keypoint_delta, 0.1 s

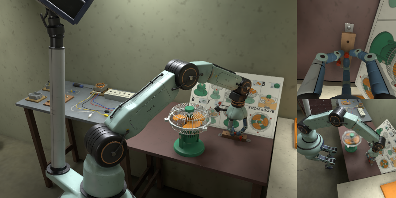R 381 763 1118, 0 100 0, 77 0 63, 17, tips 0 -16 146, 15 8 147, -14 8 147. Base. Camera 797, -2 45 89, 100 5 0

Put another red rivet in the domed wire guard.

R500500500506500505494500495t500505500i495498500m505498500 B500500500
